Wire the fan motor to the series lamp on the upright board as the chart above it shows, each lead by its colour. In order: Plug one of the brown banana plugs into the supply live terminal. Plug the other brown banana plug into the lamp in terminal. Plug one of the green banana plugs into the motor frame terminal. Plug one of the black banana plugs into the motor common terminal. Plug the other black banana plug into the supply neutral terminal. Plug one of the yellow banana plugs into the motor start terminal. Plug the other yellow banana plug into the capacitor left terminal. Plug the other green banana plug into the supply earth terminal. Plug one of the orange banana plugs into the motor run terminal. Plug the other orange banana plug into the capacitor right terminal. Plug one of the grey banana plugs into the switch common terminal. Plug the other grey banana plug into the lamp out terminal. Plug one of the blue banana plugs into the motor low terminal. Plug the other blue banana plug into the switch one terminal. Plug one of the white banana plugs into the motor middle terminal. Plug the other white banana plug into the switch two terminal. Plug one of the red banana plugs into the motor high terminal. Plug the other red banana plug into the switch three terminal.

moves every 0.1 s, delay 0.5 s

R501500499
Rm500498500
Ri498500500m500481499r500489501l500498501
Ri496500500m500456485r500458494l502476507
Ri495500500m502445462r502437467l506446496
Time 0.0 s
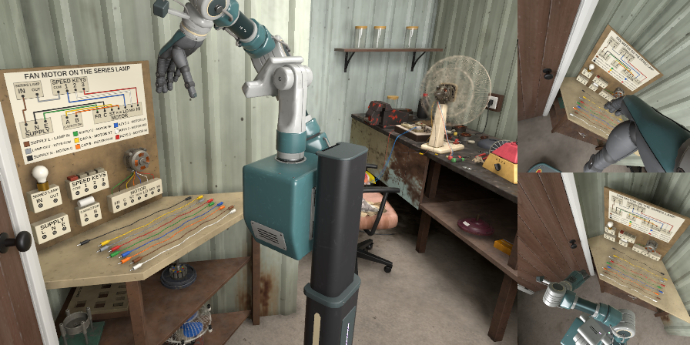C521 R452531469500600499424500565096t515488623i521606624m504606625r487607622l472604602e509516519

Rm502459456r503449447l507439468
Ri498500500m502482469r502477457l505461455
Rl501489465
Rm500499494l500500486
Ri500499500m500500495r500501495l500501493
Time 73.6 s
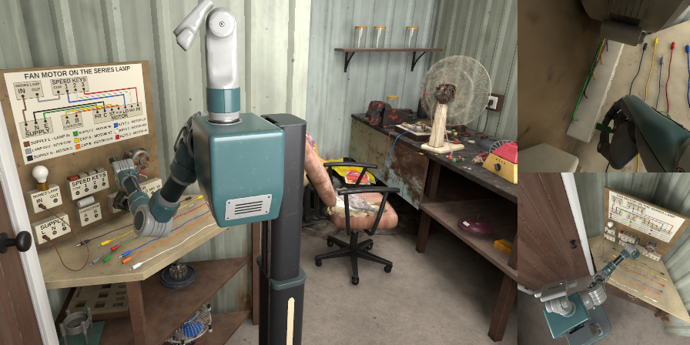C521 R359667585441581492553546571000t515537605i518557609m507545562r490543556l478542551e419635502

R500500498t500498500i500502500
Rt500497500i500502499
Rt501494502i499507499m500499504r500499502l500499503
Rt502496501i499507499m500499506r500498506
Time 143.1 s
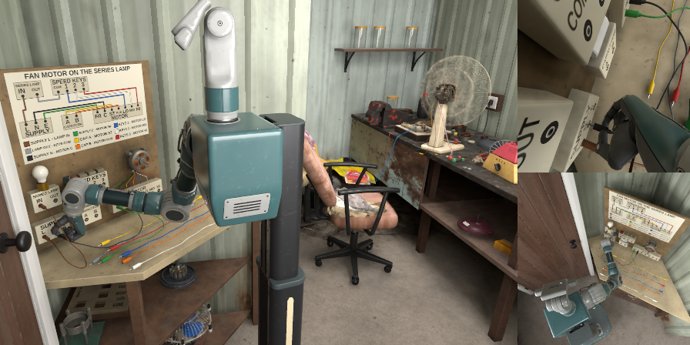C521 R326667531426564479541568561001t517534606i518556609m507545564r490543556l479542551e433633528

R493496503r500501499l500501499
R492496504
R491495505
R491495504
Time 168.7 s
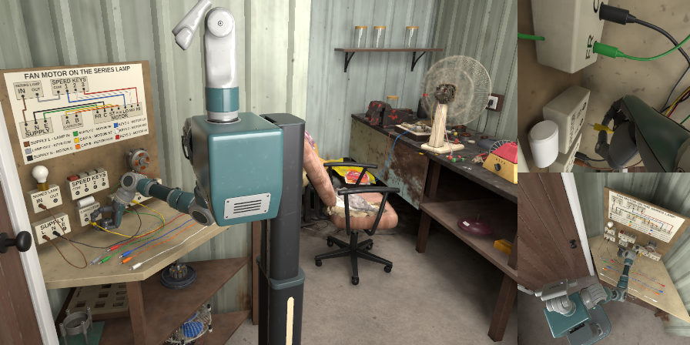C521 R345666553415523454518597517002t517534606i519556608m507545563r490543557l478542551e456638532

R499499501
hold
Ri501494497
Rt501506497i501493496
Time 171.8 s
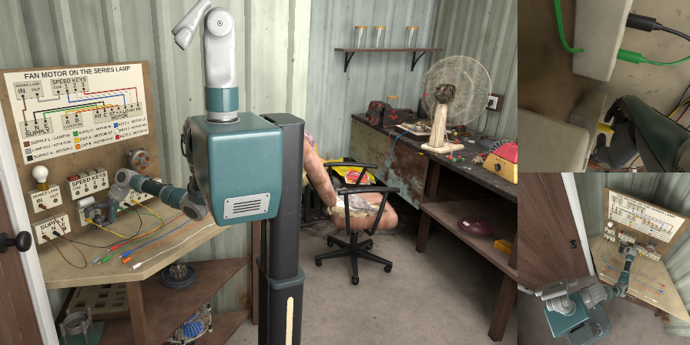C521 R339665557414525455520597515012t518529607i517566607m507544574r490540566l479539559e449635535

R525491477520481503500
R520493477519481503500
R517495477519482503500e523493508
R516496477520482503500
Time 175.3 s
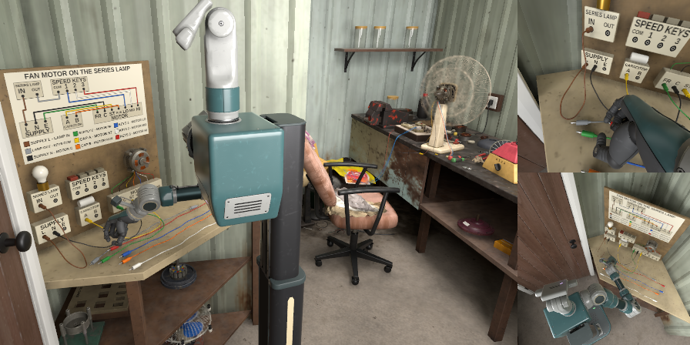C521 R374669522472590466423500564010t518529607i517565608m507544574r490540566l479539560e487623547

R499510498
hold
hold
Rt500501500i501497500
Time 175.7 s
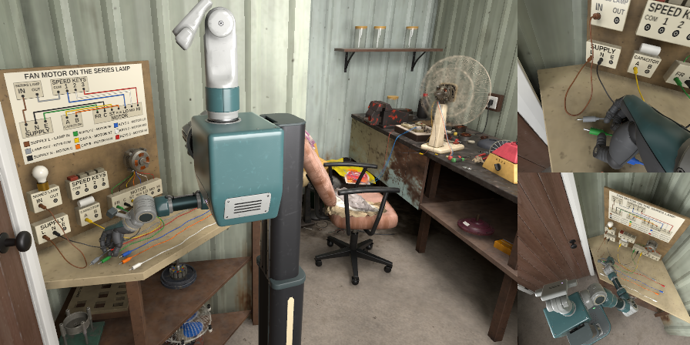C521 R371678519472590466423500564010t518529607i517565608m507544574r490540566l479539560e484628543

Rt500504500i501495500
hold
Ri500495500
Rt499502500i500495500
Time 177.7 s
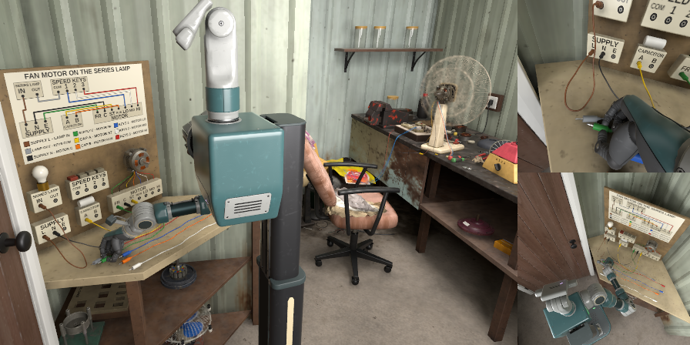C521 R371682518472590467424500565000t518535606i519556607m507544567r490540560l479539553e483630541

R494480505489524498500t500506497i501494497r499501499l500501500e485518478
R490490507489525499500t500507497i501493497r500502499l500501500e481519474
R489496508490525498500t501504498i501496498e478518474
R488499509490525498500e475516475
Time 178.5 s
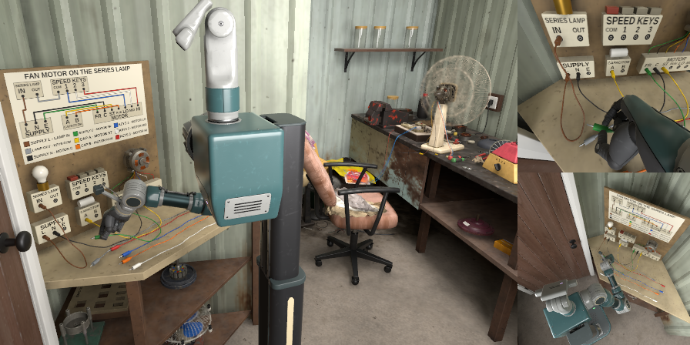C521 R368661520459584465458517589001t517534606i519556608m507545563r490542556l478542551e478637532

R481505510490524498500
R477506510489524498500
R472507510489524498500
R466509511491522499500
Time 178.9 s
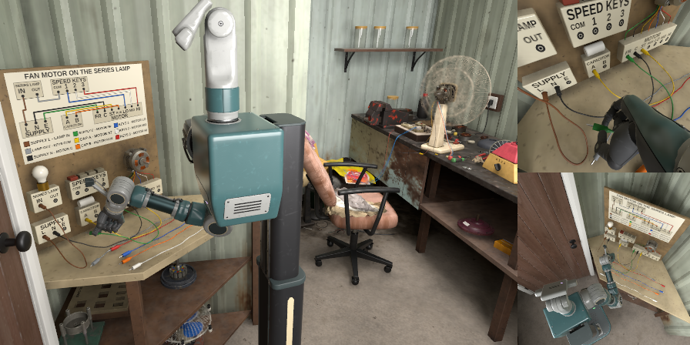C521 R361661524449580468494533594002t518534606i519556608m507545563r490543556l478542551e466643521

R463509512493519499500i501495497e454488493
R468506511495512499500t501506497i501494497
R477502509498506500500t501507497i501493497m500500499
R489499505t501508496i501493496
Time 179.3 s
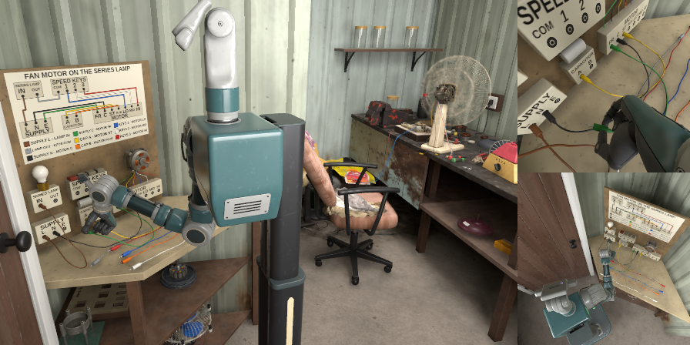C521 R352663529441577476528548583002t518534607i519556608m507545564r490543556l478542551e451645511

Ri501494497
Rt500505498i500496498
hold
hold
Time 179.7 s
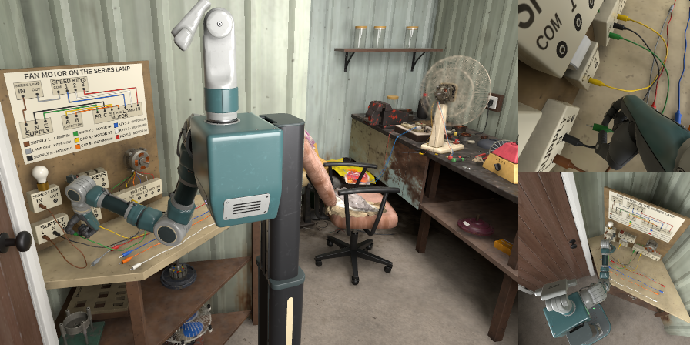C521 R336667534437576484550556567002t518534607i519556608m507545564r490543556l478542551e432641506

Rm500500501
R502500500
hold
R502499499
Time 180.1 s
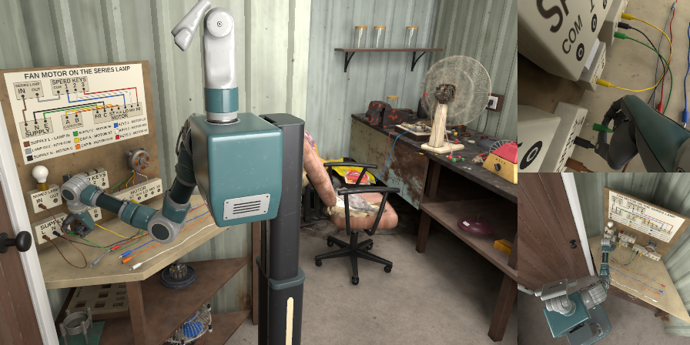C521 R333667536436576485551556565002t518534607i519556608m507545563r490543556l478542551e429640506

hold
hold
hold
R498498503499504498500
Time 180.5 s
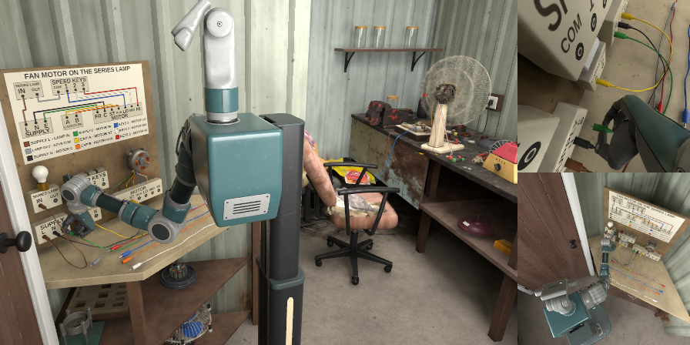C521 R334667536436576485551556566002t518534607i519556608m507545564r490543556l478542551e429640506

R496497505498507497500
R495497505498505498500
R497499503
R498499502
R499499501
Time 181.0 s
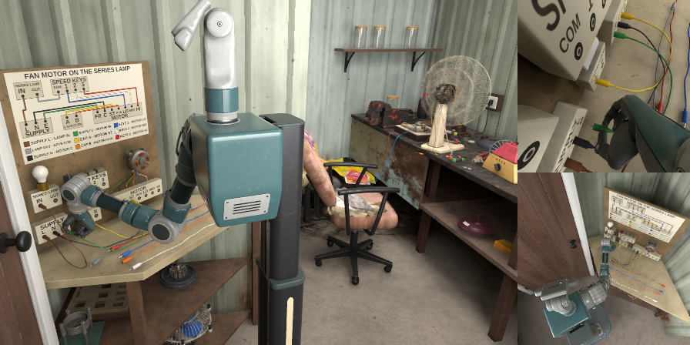C521 R334667536436576485551556566002t518534607i519556608m507545564r490543556l478542551e429640506

hold
R500499500
hold
hold
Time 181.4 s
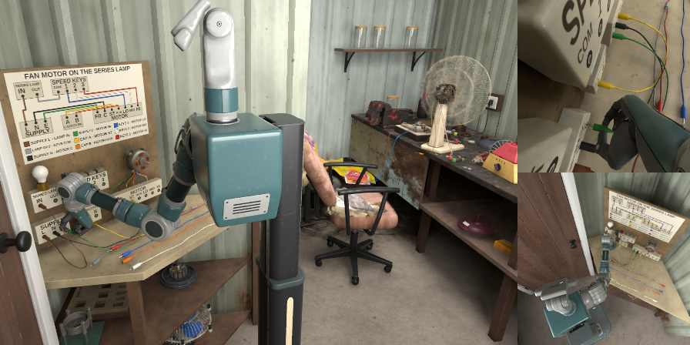C521 R331667538438577487557556561002t518534607i519556608m507545564r490543556l478542551e425637506

R499499501t502507496i502494496r500500501l500499501
R498499502t502513493i502488493m500499501r500499502
R497498502t504520488i504482488r500499501
R496498502t504524484i503478484l501500500
R495497502t505526482i502476480m500501499r500501499
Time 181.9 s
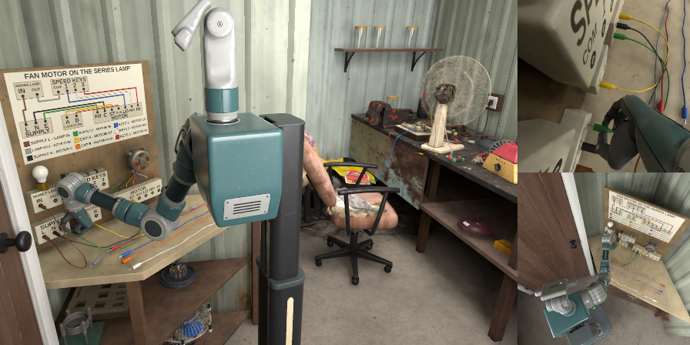C521 R331667538438577487557556561002t517534607i519556608m507545564r490543556l478542551e424637506

R495497502i505477481
R494498503r500501499l500501499
R493497504m500500499
R492496504
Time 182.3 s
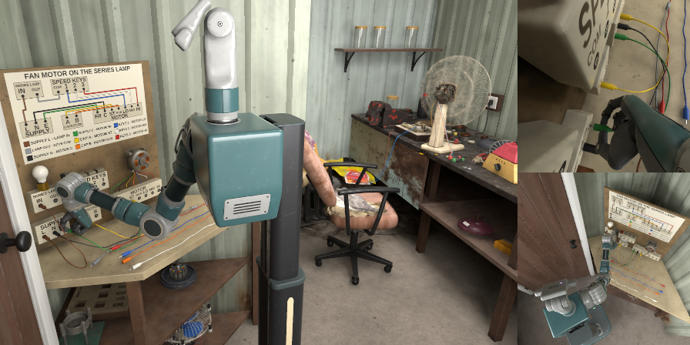C521 R330667539438577487557556561000t517535606i522556608m507544564r490542557l478541552e423637507

R491496504
hold
hold
R498497502t505518488i505480486
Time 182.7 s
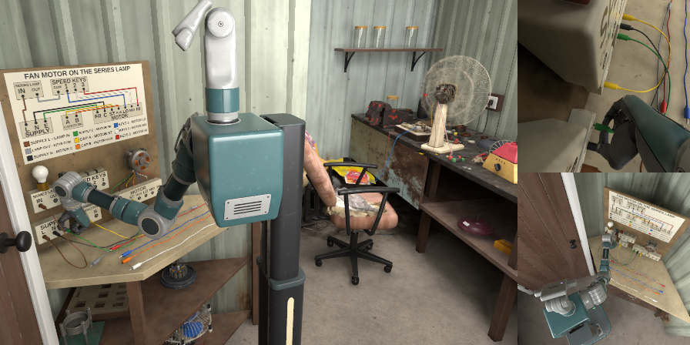C521 R329667539438578487557555561000t516536606i519556608m507545563r490543557l478541551e421635507

R501498501t502507497i502492497
R501498500t500499500i500500501
Ri500501500
Rt500498499i499502499
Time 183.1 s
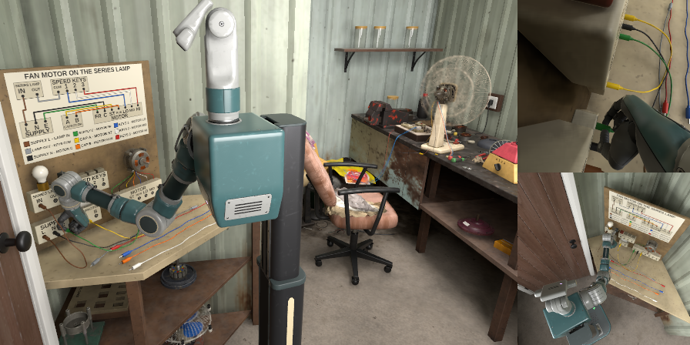C521 R328667540438578487557555560000t515537605i518557608m507545563r490543556l478542551e420635507

Rt500497500i499502499
Rt500494501i499506499m500500502r500499501l500499501
Rt501495501i499506499m500499506r500500503
Rt502497501m500498507r500499504l501498505
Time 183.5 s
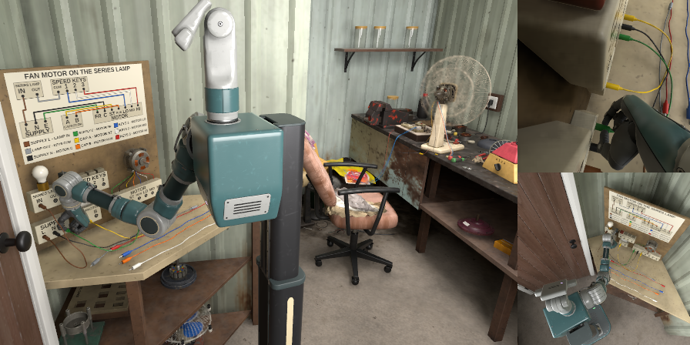C521 R328667540438577487557556560000t515536606i519557609m507545563r490543556l478542551e421635507

R506496498501501500500i500501500m500499507r500499503l501499503
R516487496502503501500t502500500m499500505r500497504l501499506
R528481494504506501500i500499500m499500504r500498504l500499504
R542481491508511501500l500499504e528515493
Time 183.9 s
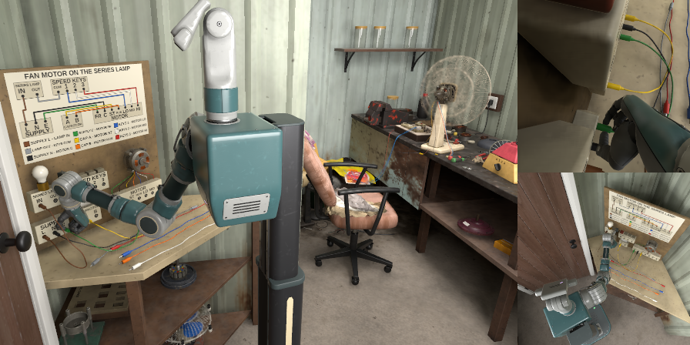C521 R327666540438577487557556561006t515532606i518561608m507545563r490543556l478542551e421635507

R551485495510514501500r500500502e534516494
R555491508507514499500r500500502e535514499
R555497521504512498500t499495500i499504500e534510505
R554499528503510497500t499494501i499506500e534508508
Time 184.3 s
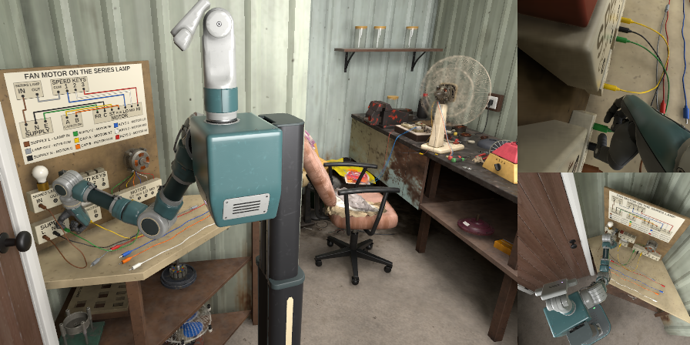C521 R330664539437577490558555560010t517529606i517565608m507543572r490541561l479540556e423636506

R554500529503509497500t499495500e533506509
R553500529503509496500i500502500e532505510
R552500530502509496500t500499500e531503510
R551500531502508496500e530501509
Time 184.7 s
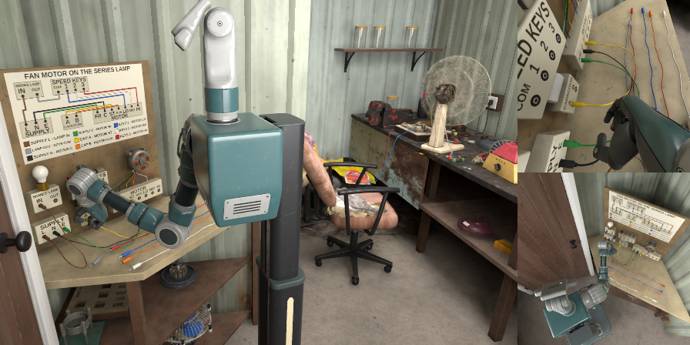C521 R350658540437577510568549555010t517529606i517565608m506543574r490540565l478539559e437643504

R551500532502508497500e530500509
R551501532501508497500e530498508
R551501532501508496500e529497508
R550501532502508496500e527496508
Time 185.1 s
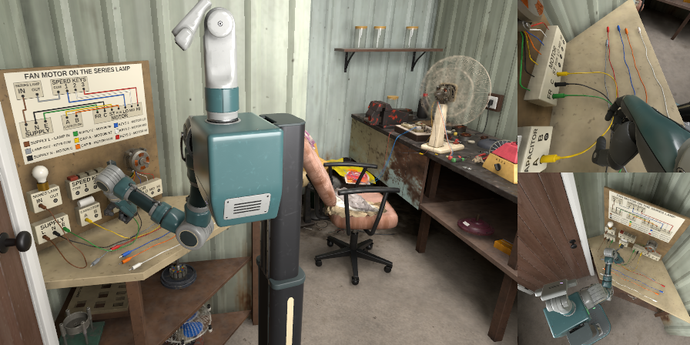C521 R373658553442579522577544547019t516523606i517571608m506543574r490540566l478539559e452646508

R550501532502508496500e526496507
R550501531501508496500e524495507
R550501531501508496500e523494508
R549502532501508495500e521493508
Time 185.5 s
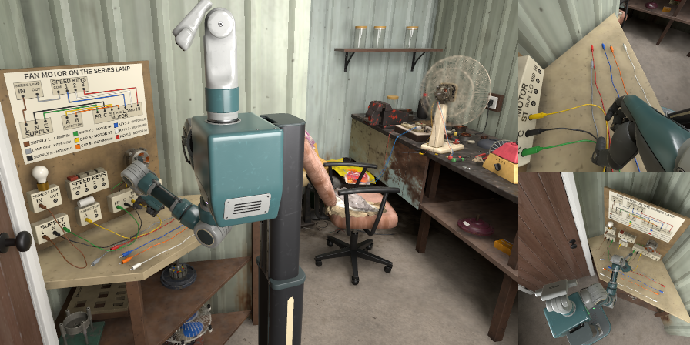C521 R395658568449581530584539538019t517523607i517571608m506543574r490540566l478539559e466646511

R549502532501509495500e519493509
R549503532501510495500e517492510
R549504532501510493500e515492512
R549505531501511492500e512491514
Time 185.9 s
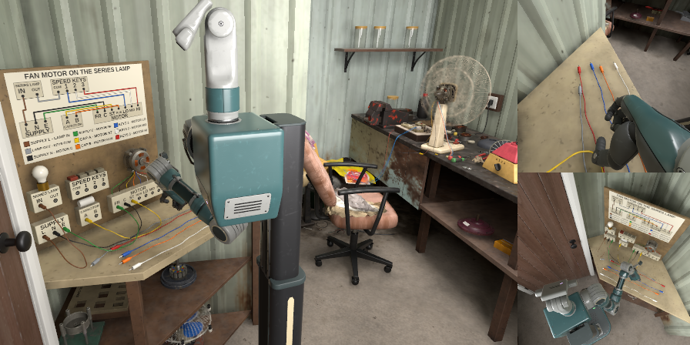C521 R417659582458583537590533528019t517523607i517571608m506543574r490540566l478539559e477644514

R542508527500512490500
R527512518499513487500
R512516508498512486500
R503518501498509488500
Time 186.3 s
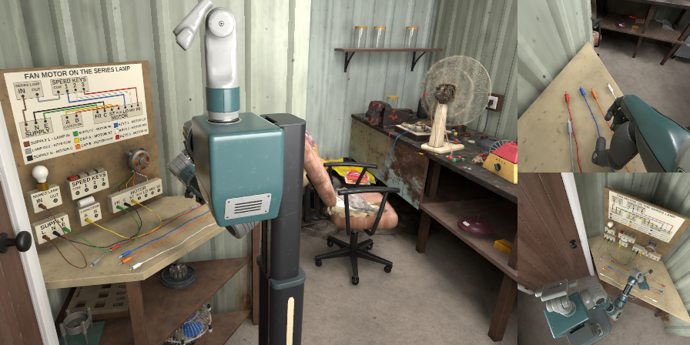C521 R439660597468585542595527517019t517523607i517571608m506543574r490540566l478539559e486641518

R500515499499506492500
R499508498
hold
hold
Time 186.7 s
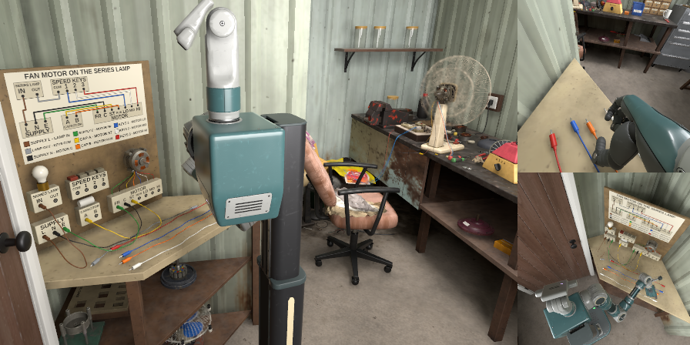C521 R458664609489588545599513499019t517523607i517571608m506543574r490540566l478539559e488638524

hold
hold
hold
R499499499
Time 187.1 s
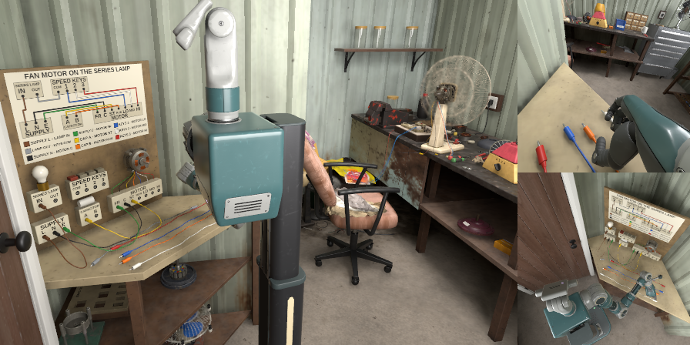C521 R459670610505590544599500490019t517523607i517571608m506543574r490540566l478539559e484638527

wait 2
R499504503
R500509507
R500513510
R501517511e495497509
R501518509
R501516506500500500500
R500512502
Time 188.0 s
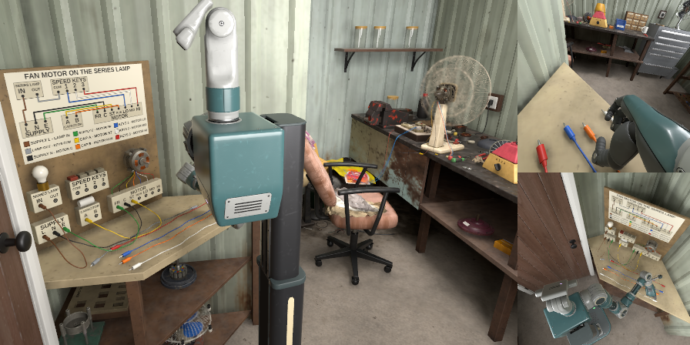C521 R459671610504590544599500490019t517523607i517571608m506543574r490540566l478539559e483638527

R500508500
hold
hold
R500501499t500503500i500497500
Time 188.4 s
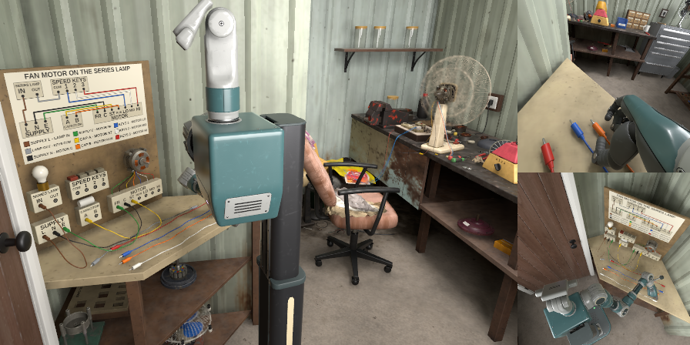C521 R459678615504590544599500490019t517523607i517571608m506543574r490540566l478539559e481637530

Rt500505500i500495500
hold
Ri500495500
Ri501495500
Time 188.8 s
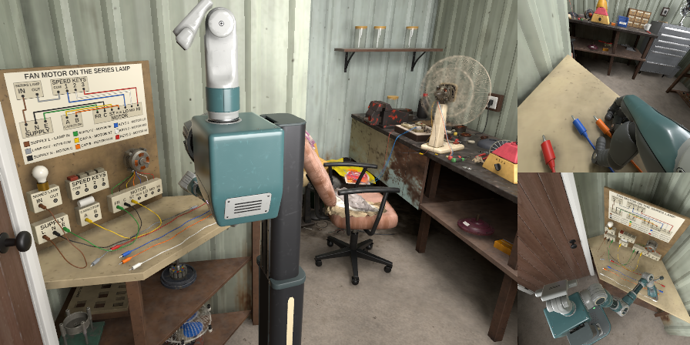C521 R459682616504590544599500490019t517523606i517571608m506543574r490540566l478539559e480638530

Rt500502500i501495500
Rt500503500i501495500
Rt500504500i500495500
Rt500504500i500495500
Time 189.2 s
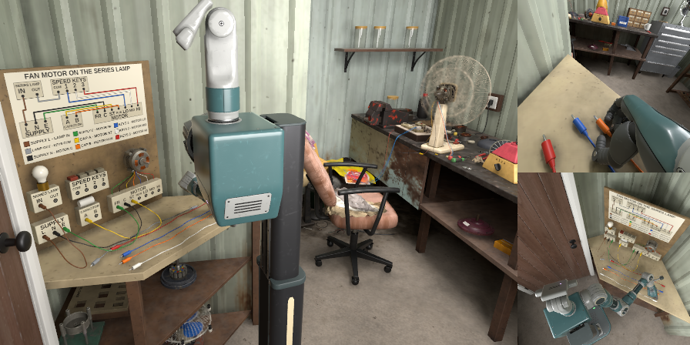C521 R459682616504590544599500490014t517526606i517567608m506543574r490540566l478539559e480638530

Rt500504500i500495500
Ri501495500
Rt500503498i501496498
Rt501509496i502492495m500500497r500500497l501500498
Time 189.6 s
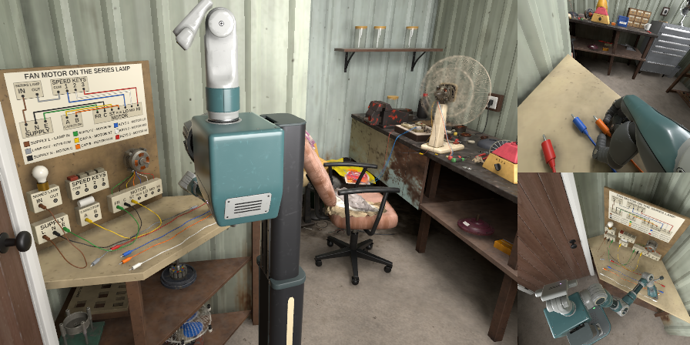C521 R459682616504590544599500490008t518529606i518561608m506543574r490540566l478539559e480638530

Rt501513494i502489493
Rt501508497i501492496m501500497r500500497l501501497
Rt500504499i500495498m501500497r500500497l501500497
Rm500500497r500500497l501500497
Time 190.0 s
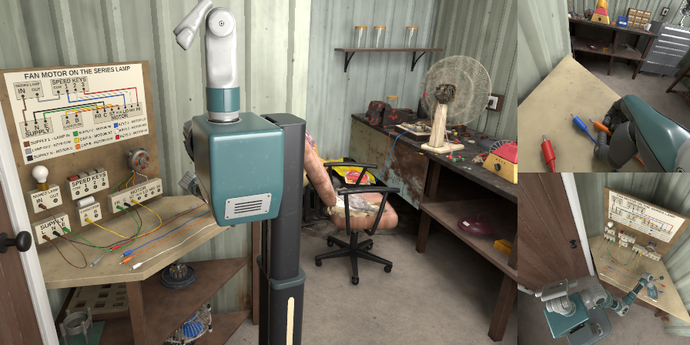C521 R459682616504590544599500490003t518532607i519557608m506543574r490540566l478539559e480638530

Rt500506498i501493497m500500497r500500497l500500498
Rt501507497i502492496m500500497r500500497l500500498
Rt501509496i502490495m500500497l500500498
Rt501510495i502489494m500500497r500501498l500501498
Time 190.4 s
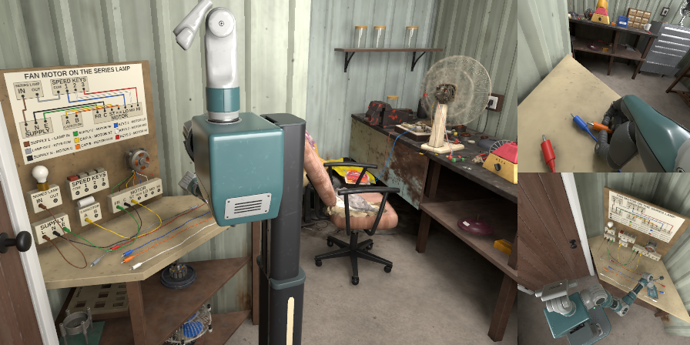C521 R459682616504590544599500490000t518534605i519556607m506543571r490540563l479539557e480638530

Rt501511494i501488493m500501498
Rt501512494m500501498r499501499l500501499
R500499499r499501499l500501499
R498489497t501511495m500501499
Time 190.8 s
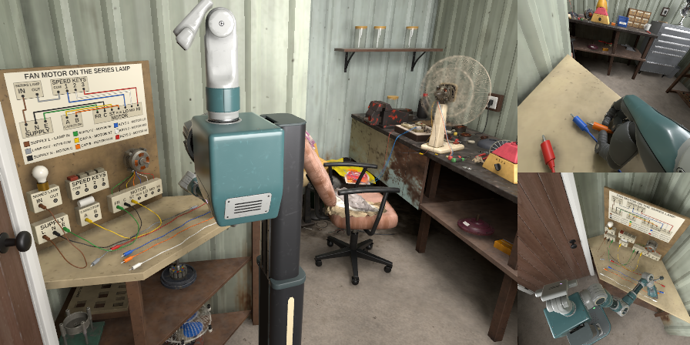C521 R459682616504590544599500490000t518534606i519556608m507543567r491540559l479539554e480638530

R494476496499498501500t501510495i502490494r500501499l500501499
R483462496497494506500t501506497i501493496m500501499r500501499
R471455495495490510500t501504498i501494497r500502499e499495510
R461463492494486514500t501505498e495496509
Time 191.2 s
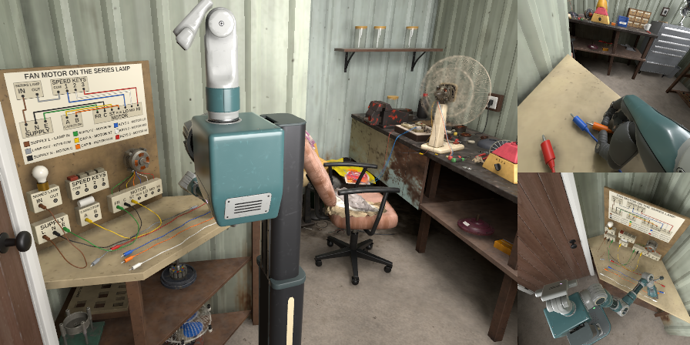C521 R459682616504590544599500490000t517535606i519555608m507544564r490541557l479540552e480638530

R455476488492483517500t501506497i501492496e491500503
R451487482491481518500i501493496e487504497
R450493478492481519500t501504498i501494497e486506494
R450499476492481519500t501505498i501493497m500500501e486507491
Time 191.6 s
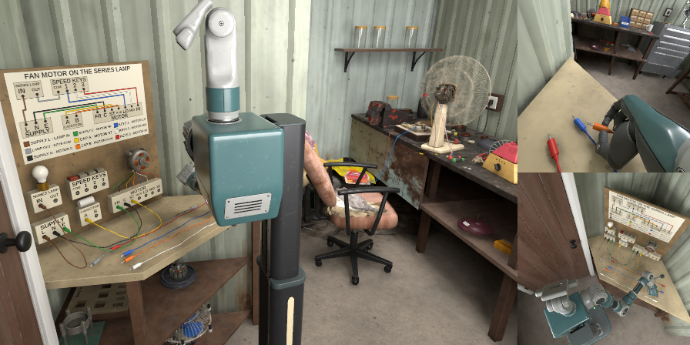C521 R455673615499591542600504494001t517535606i519556608m507545563r490542556l478542551e481637530

R451502475491481518500t501506497i501492496e485507491
R451503476491481518500t501507496i502491495e483506492
R450505479491481519500t501508496e482504494
R451507486491481519500t501509496i502490494
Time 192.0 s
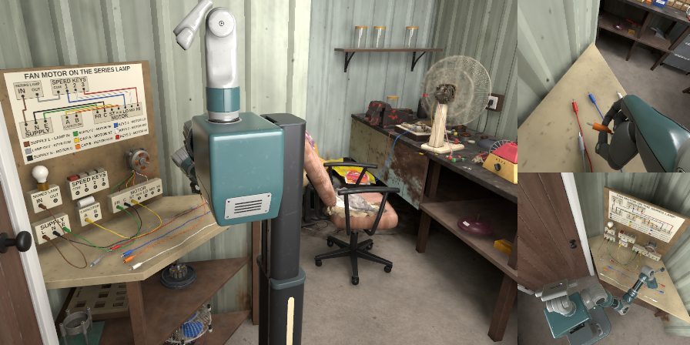C521 R436661609469591527595527516001t517534606i518556608m507545562r490543556l478542551e477637531

R453509493491481519500
R456511506492483517500t502510495
R461512519493486514500i502490494
R469509522496491510500
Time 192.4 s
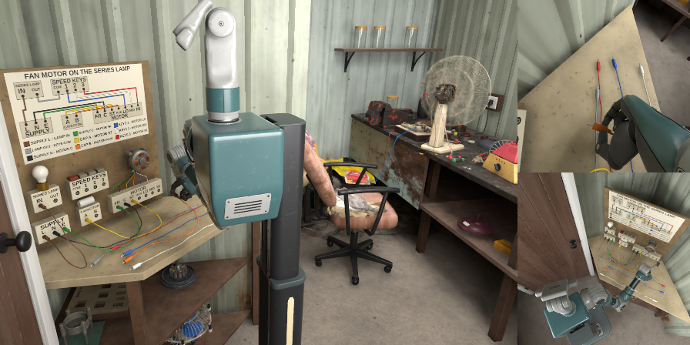C521 R413661598441581503576555535001t517534606i519556609m507545563r490543556l478542551e471640527

R478505518498496505500
R488501510
R496499503500500500500
Rt501507497i502492496m500500499
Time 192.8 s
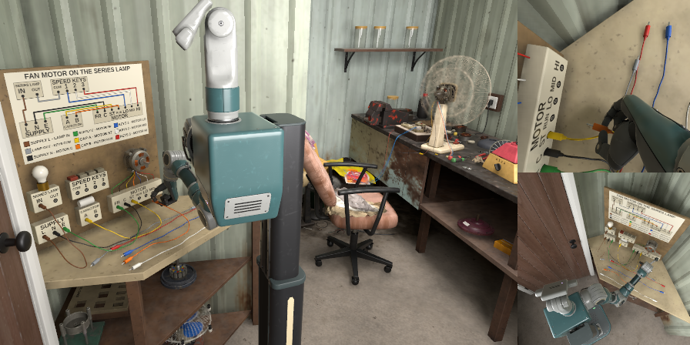C521 R391664594425560474547577543001t517534606i519555608m507545563r490543556l478542551e462640529

R502500499501500500500t501504498i501494497
hold
Rm500500501
Rr500500501
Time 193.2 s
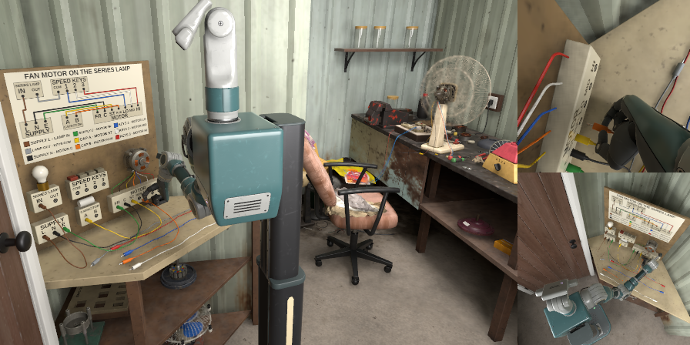C521 R380666601422552465535583543001t517534606i519555608m507545563r490543556l478542551e454635536

hold
R500499500
R498499502500500501500
R495499504
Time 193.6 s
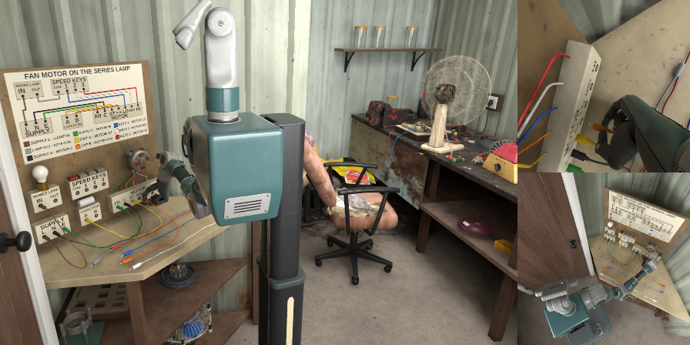C521 R380667601422552465535583544001t517534606i518556609m507545562r490543556l478542551e454635536

R495499504
R496499503
R497499501
R497498501
hold
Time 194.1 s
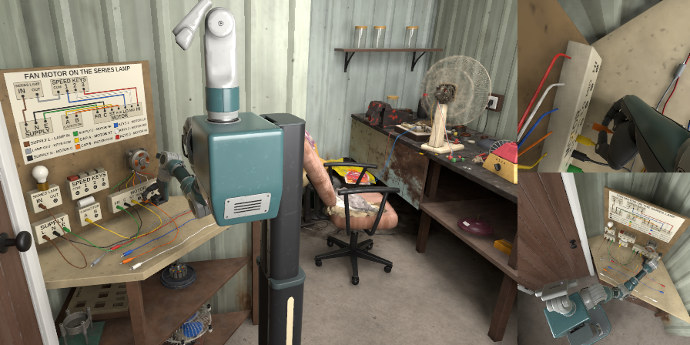C521 R380667602422552465535583544001t517534606i518556609m507545563r490543557l478542551e454635537

hold
R500500499t501505498
Rt501506497i502492495
Rt501509496i502490494
